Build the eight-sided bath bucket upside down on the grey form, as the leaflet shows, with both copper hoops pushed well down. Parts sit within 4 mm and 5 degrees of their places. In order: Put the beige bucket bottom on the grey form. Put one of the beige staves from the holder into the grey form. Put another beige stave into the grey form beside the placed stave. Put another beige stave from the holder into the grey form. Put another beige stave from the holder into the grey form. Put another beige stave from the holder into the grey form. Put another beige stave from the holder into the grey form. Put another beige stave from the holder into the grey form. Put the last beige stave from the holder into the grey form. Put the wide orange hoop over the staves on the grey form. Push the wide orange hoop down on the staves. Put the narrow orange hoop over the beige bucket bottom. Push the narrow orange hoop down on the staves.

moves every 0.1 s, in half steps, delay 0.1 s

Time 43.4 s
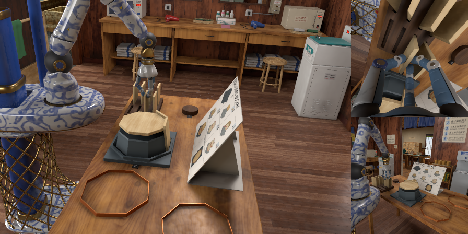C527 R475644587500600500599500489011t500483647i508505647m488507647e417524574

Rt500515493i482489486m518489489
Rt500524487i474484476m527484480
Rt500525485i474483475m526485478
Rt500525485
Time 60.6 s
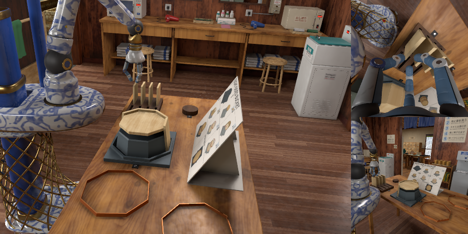C527 R458635614500600499600500499024t500480646i517510647m483510646e402521583

hold
R501502501503502500500
hold
R500500500500500500500
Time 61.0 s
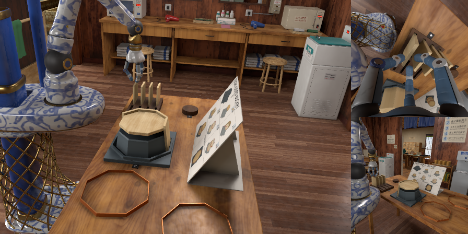C527 R458637617500600500599500490024t500480646i517510647m483510646e403522585

R500500500
hold
hold
hold
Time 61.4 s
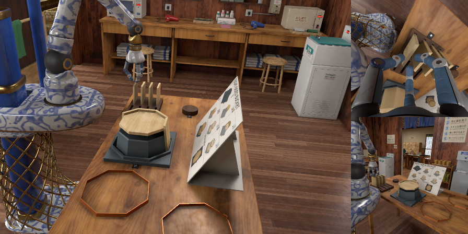C527 R458637617500600500599500490024t500480646i517510647m483510646e403522585

R500504500
R503510500
R503518500e505508517
R503524500500502500500t500502500i498499500m502499500
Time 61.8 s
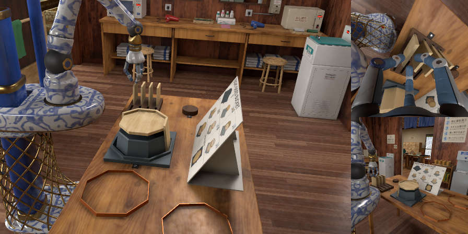C527 R458638617500600500599500489024t500480646i517510647m483510646e403522586

R500524500t500505500i496498500m504498500
R500522500
R500514500t500505500i496497500m504498500
R500508500t500505500i496497500m504498500
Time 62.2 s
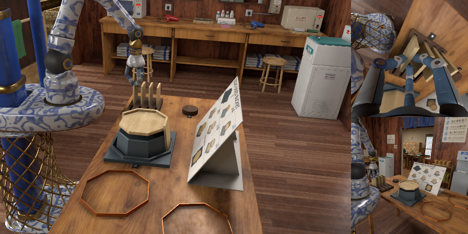C527 R458643617500600500599500489017t500484646i515509647m485508646e405524589

Rt500499500i496497500m502499500
Ri495497500m499500500
Ri495496499
Ri494496499
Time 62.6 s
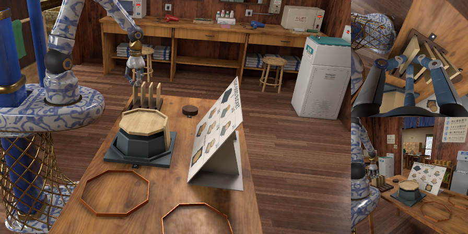C527 R458644617500600500599500489013t500484647i511507647m488508647e406524590

Rt500502499i498498498m501499499
Rt500512495i488492492m513492493
Rt500521489i478486483m524486484
R500492500t500526484i473482476m527484479
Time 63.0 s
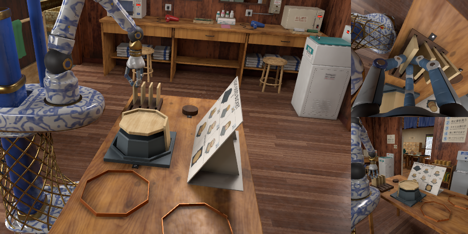C527 R458644617500600500599500489008t500484646i506505646m489506645e406524590

R500478500i476482478m522485482
R499450499m523485480
R499424499
R500400497501502501500
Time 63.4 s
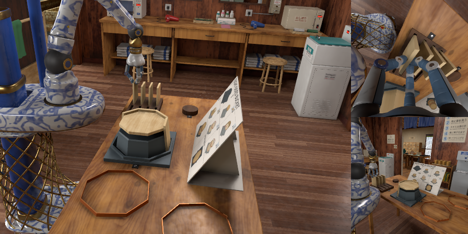C527 R458639617500600500599500489003t500486646i504505645m494505643e403522587

R500390492501506501500
R497404470500524500500
R492430447497548500500i477481479
R489460420497572500500
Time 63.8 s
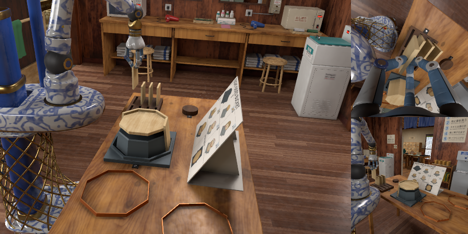C527 R458617614500600501598500481003t500486646i504505645m494505643e396518574

R489484402499590501500
R486494393500598500500
R487496390497602500500
R487494390497602500500i478480479
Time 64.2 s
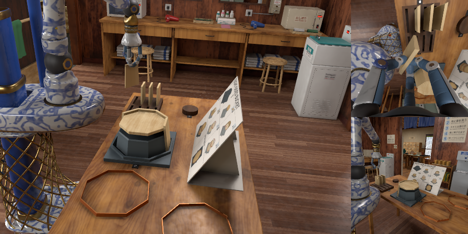C527 R455612595501600501569500428003t500486646i504505645m494505643e389516559

R487496390497602500500e463504447
R487496390497600500500e464506457
R488496392496600501500t500524486i474483477e463506471
R488494392497602503500
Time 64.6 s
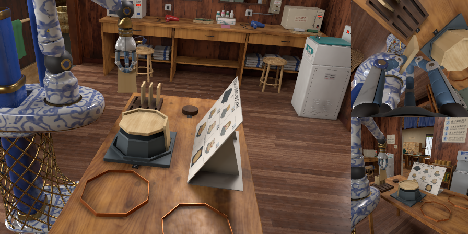C527 R452611572501600499502499400003t500486646i504505645m494505643e380517548

R487494390499602501500
R487494390497602500500
R488494392496602501500
R489494391497602503500e504496516
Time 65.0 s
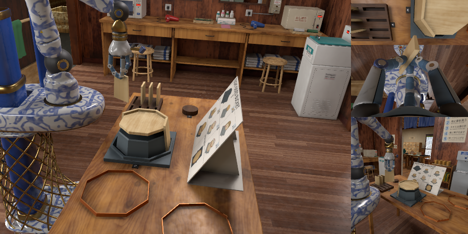C527 R449610549499600499434499425003t500486646i504505645m494505643e373518546

R488498392497598503500e515496516
R490508400497588503500e530494521
R495526418497576503500
R502558446497550503500
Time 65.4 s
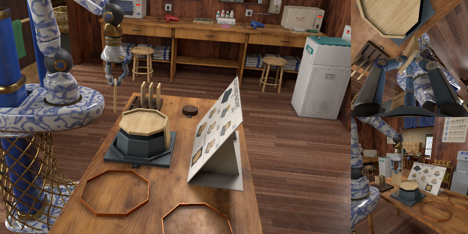C527 R446610526497600500401497487003t500486646i504505645m494505643e376517550

R508584473497524503500
R509592489
R509584495499502501500
R506560497
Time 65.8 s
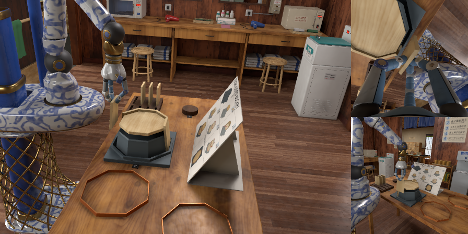C527 R447625519495600500401495511003t500486646i504505645m494505643e394517557

R503534500
R500514500
hold
hold
